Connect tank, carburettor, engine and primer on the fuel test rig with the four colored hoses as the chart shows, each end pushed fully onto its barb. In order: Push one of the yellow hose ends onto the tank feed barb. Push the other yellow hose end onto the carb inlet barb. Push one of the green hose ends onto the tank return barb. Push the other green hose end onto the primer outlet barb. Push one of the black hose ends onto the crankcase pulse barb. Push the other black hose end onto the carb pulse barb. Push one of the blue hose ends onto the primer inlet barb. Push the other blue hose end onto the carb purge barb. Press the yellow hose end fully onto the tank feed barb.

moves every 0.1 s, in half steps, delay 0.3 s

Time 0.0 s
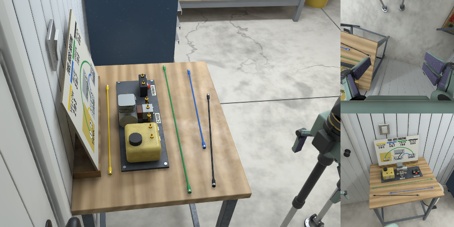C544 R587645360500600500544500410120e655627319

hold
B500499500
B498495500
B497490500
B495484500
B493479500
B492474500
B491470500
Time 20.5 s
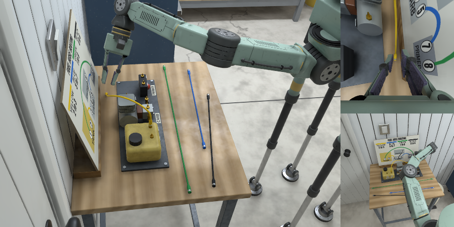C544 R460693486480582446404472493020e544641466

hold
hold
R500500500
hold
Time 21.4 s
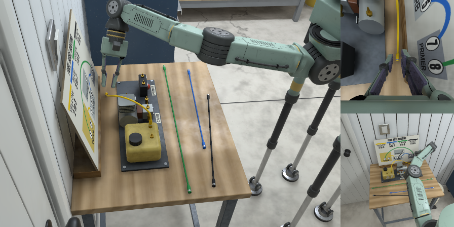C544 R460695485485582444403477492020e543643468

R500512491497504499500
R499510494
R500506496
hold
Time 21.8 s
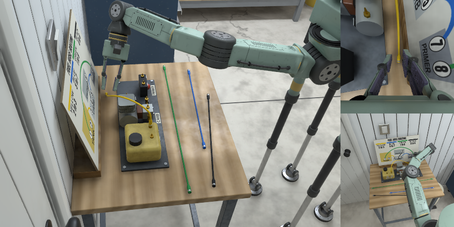C544 R460697484483581444403478497026e544643465

hold
hold
R499504498
R497508495
R497512490
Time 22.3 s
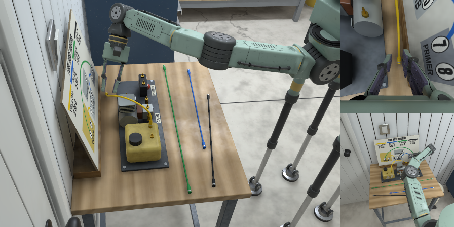C544 R460698483483581444403477497026e544644464

R497516490
R497514490
R496510493
R498504496
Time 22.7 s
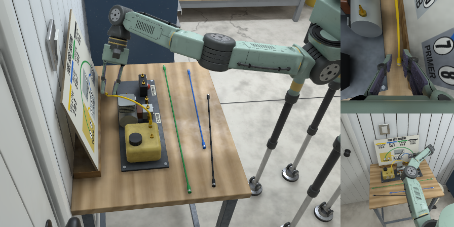C544 R460701482483581444403478497026e543645463

hold
R500502500500500500474
hold
R500500500
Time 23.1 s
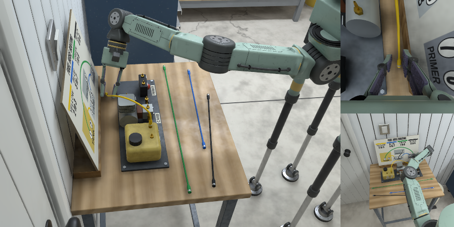C544 R459702481483581444403478497026e543646463

hold
hold
hold
hold
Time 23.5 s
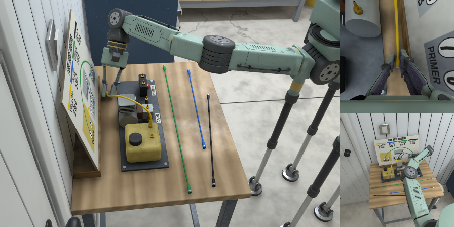C544 R459702481483581444403478497010e543646463

hold
R503486501500502500500
R505470502498506501500e507476492
R512450493491516505500e514458475
R522440486480526506500e525446457
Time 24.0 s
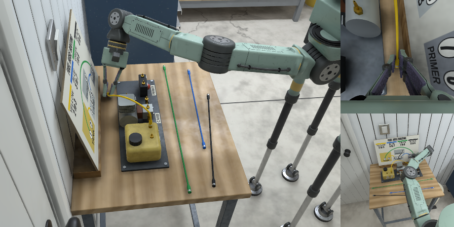C544 R459702481483581444403478497009e544645462

R531436472473536510500e534436441
R536440465469540510500
R541448458467540511500e550450424
R545450453465540514500e552476411
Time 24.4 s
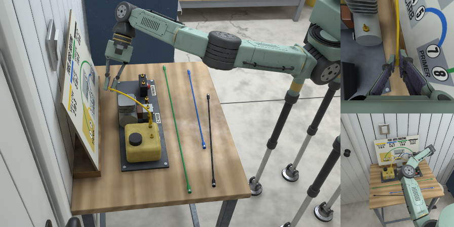C544 R463691479471574440404474514009e549634454

R552448448462538518500e555500403
R559450444461534521500e561502406
R567460439460530523500e569502409
R575472437458530523500e576506412
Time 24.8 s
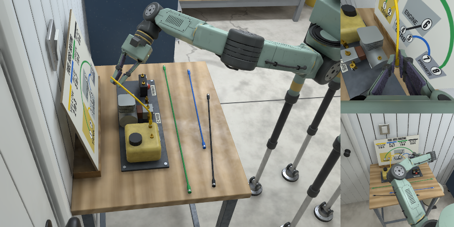C544 R472679470445554436417473549009e561627435

R575498437457530518500e579528410
R572520439457530514500e584534415
R558536447465526507500e576540430
R538538461474520502500e560532450
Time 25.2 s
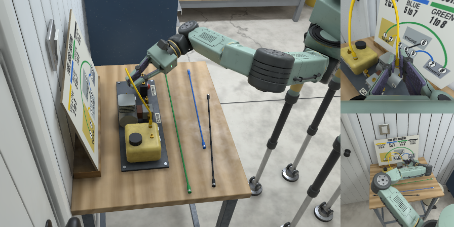C544 R487672457424525440436480574009e577629415

R518534475485512501500
R503526485492506502500
R496514493
hold
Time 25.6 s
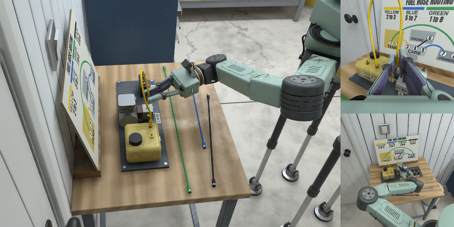C544 R498679447413509451451497587009e590635404

hold
hold
hold
R500506500503500501500
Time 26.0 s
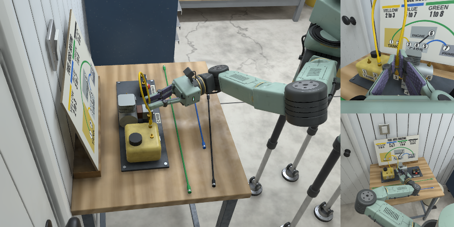C544 R498681446412507452452498588009e590636404

R501510497505500502500
R501512497
R500510500
R500510500
R500512500
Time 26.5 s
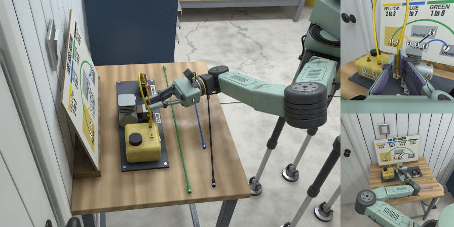C544 R498683445412508453452496588009e590638403

R500512500
R500510500
R500508500
hold
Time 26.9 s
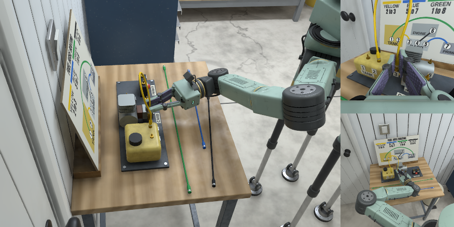C544 R498685446412507453452496588009e589639403

hold
R500514500
R500522500
R500524500
R500524500
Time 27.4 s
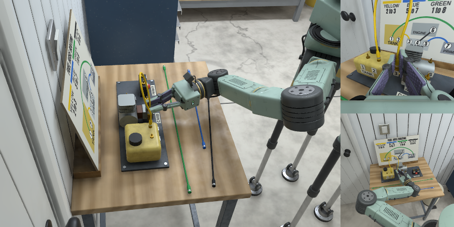C544 R498685446412506453452496588009e589640403

hold
hold
R502512499
R502506499
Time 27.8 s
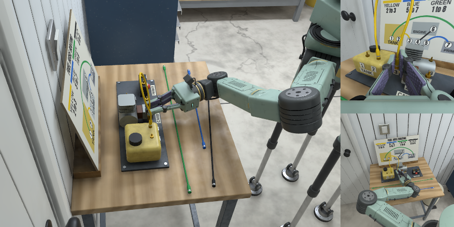C544 R498687446412505452452495588009e588642403

R502504499
hold
hold
R503504501499498498514
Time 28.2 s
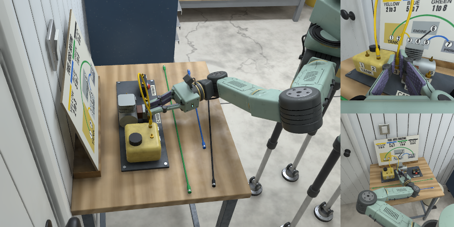C544 R498687445412507453452496588009e589641403

R503504501499498498511
hold
hold
hold
hold
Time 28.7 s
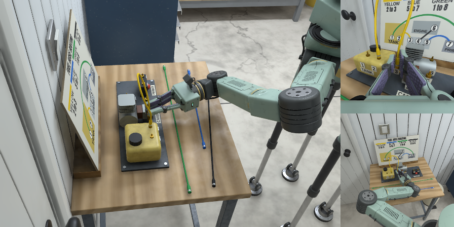C544 R498687445413507452452496587018e588641403

R505498502500502500500
R517494507
R527486504495510503506
R532478492487524505500e574472472
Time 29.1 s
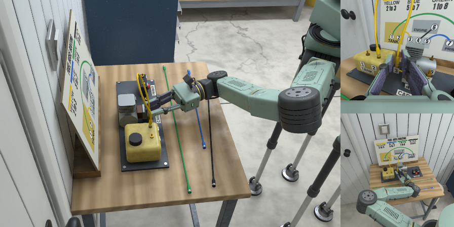C544 R499687446412507452452496588020e588641403

R529474478481534503500e618480458
R519474467476538501500e644488455
R510476463470540500500e649490469
R507480458466542495500e651492481
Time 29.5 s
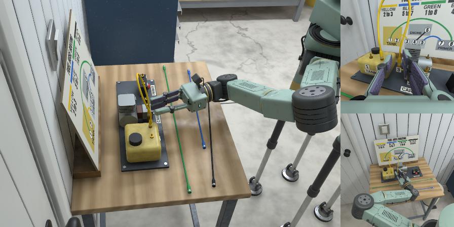C544 R505683444406502465465503594026e602637398

R507484453464540492500e639496494
R506488452461538487500e624496502
R508494451460536480500
R513498448460534476500
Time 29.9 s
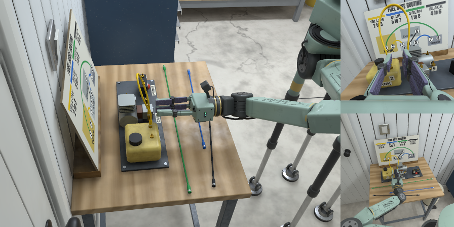C544 R506679436400501493493526596026e632635394

R518506448459532470500
R522510448461530464500
R525514448463526461500
R529518448464524458500
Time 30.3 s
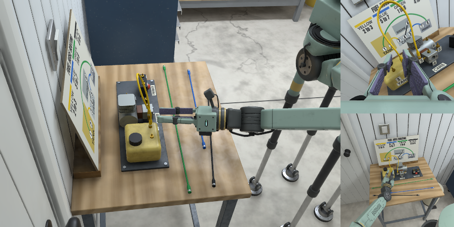C544 R509679426403519515523551583026e649631398

R530522450465524455500
R532524454468524452500e479488500
R529524457469524451500e464498492
R528524455468524449500e451510485
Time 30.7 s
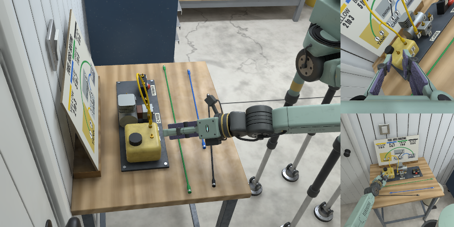C544 R515682414418552522554558561026e653630399

R526522455470522448500e436504486
R523520454472522447500e424502488
R519520456472522447500e410498493
R517520455473520444500e401500496
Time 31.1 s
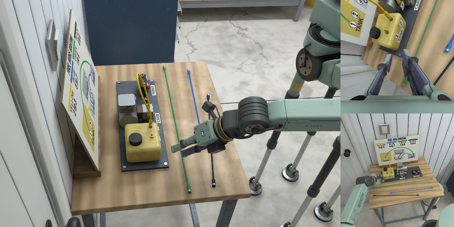C544 R521687404447582519582544537026e644631396

R512520459476516450500e404494503
R507522467479512457500e414504505
R504522478485506467500e436514502
R502522487491504480500
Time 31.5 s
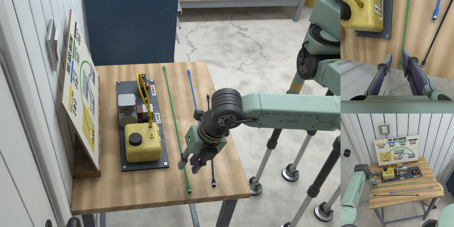C544 R525690394483598507597515519026e626631395

R502518495
R500510500498500496500
hold
hold
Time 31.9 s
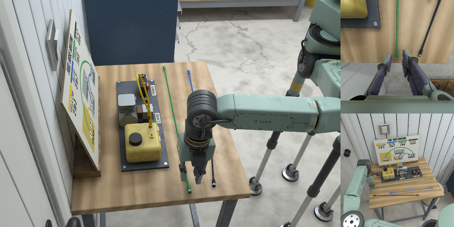C544 R526695391500600500599500514026e617633396

hold
hold
R498512501
R496526502501500502500
R496536502
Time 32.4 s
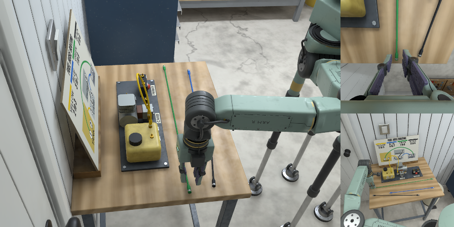C544 R526695391500600500599500515026e616633396

R498536501
R498526501
R500518500
hold
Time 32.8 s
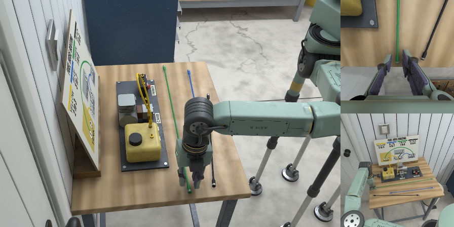C544 R526701391500600500599500515026e616637395

hold
R500502500500500500490
R500502500500500500474
hold
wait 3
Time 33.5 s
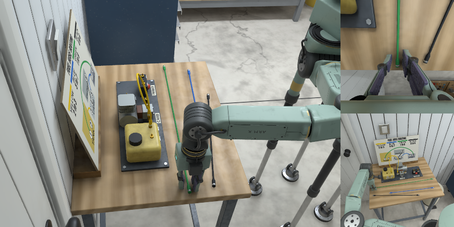C544 R526704391500600500599500515026e616638395

hold
hold
hold
hold
hold
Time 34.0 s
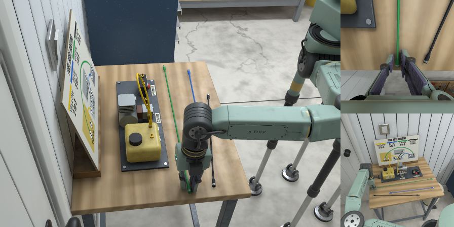C544 R526704391500600500599500515009e616638395

hold
R501486502502500499500
R500470504505500497500
R499452512518502491500
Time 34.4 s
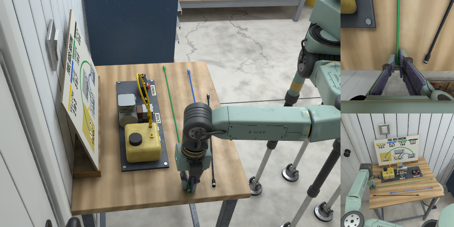C544 R526704391500600500599500515009e616638395

R498442522532502483500
R493440533543496479500
R487444543550486478500
R477454551548474493500
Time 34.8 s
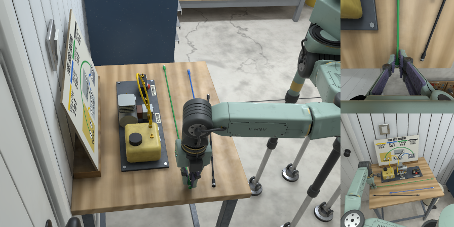C544 R526696393504600509599495514009e612637396

R467460554542464511500
R466470547532460531500
R465476541524458541500
R466482534521456548500
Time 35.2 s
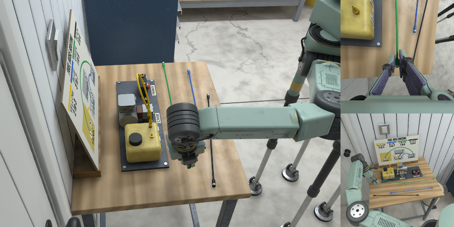C544 R522685402508590542596481522009e605641396

R471484527519456549500
R475486525520456546500e609550488
R477486521522454545500
R479488520524454541500
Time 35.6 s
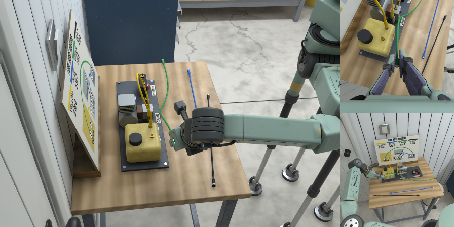C544 R514681410468579553587502548009e625649391

R483488518526454541500
R484490517527456538500
R485492515528456535500
R484492513526458532500
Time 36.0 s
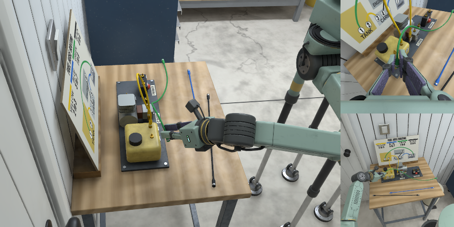C544 R510678415431555547564516575009e643659391

R485494515526460532500
R491496516521468527500
R494498514519474524500e463350520
R493498508517476518500e454404515
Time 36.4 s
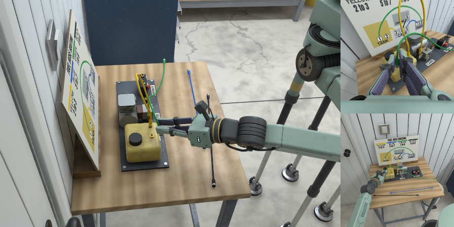C544 R506676418408528529533512594009e652655393

R489504501516474517500
R489508501514478513500
R490510503509486509500
R492508502506492506500
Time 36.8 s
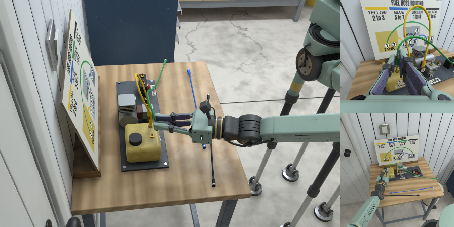C544 R504676420401509512512503599009e644633396

hold
hold
hold
hold
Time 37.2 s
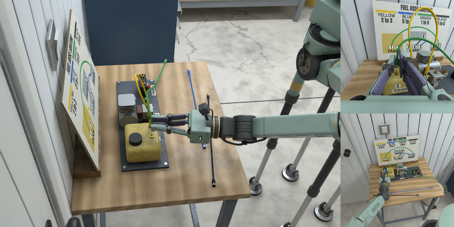C544 R502678420400502503503497600009e639634395

hold
hold
hold
hold
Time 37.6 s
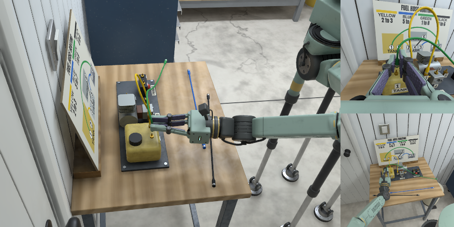C544 R502678421400502503503497600009e640634395

hold
hold
R499508498
R499514498
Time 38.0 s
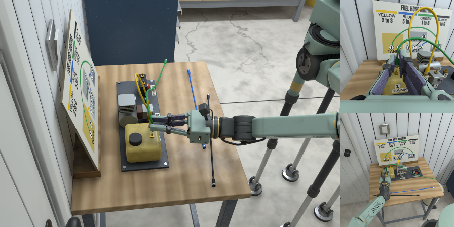C544 R502678421400502503503497600009e640634395

R499514498
R502510499
R502508499
R500510500
